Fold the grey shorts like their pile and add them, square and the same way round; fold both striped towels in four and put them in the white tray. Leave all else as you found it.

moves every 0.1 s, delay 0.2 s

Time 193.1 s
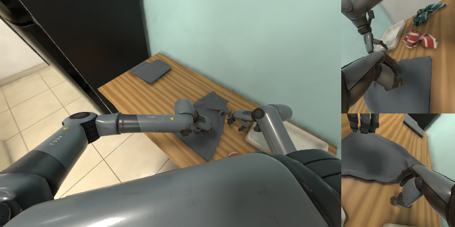C558 R594647325510598485446518582043t517517623i526576625m506576624r485576621e597601225 L537640312501600501400501500013t517468623i525439625m506438625r486438621e428585292 E488558

R506498518503502502500 L470494526500490500500
R506499518503502501500 L471495525500489500500e481492496
R506498517503502501500 L473495524500489500500e483493496
R506498517503502502500 L474495523500489500500
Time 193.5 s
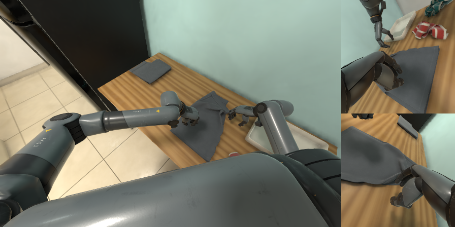C558 R597646333506599489448513584043t517517623i526576625m506576624r485576621e598602232 L522637325500600501402501482013t517468623i525439625m506438625r486438621e415582289 E488558

R506499517503502502500 L475495522500488500500
R505500516503501501500 L476496522500488501500
R504500515502501501500 L475496522500488501500
R503501515502502501500 L475496522500488500500
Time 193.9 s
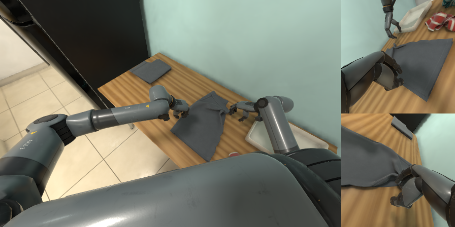C558 R600646340504600493449508586043t517517623i526576625m506576624r485576621e598603236 L513635334500600501406501467013t517468623i525439625m506438625r486438621e410580287 E488558

R503502515 L475495522500488500500
R503502514502501501500 L475496522500488500500
R503502515502501501500 L476497522500488500500
R503504514502502500500 L477497521500489500500
